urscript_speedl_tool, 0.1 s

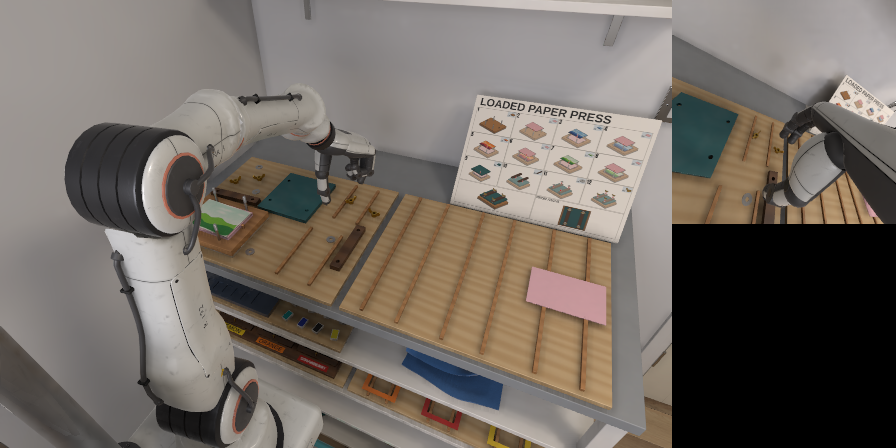R -13 592 823, 0 100 2, 68 -1 74, 93, tips 21 10 177, 34 124 178, 9 124 178, -14 57 94, -31 56 85. Base. Camera 742, -3 66 75, 100 5 0

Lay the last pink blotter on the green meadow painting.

speedl(in_tool([-0.232, 0.053, 0.042, 0.02, -0.05, -0.13]), a=5)
rq_move(81)
set_thumb([0.000, 0.000, 0.000])
set_index([0.000, 0.000, 0.000])
set_middle([0.000, 0.000, 0.000])
set_ring([0.000, 0.000, 0.000])
set_little([0.000, 0.000, 0.000])
set_base([0.000, 0.000, 0.00])
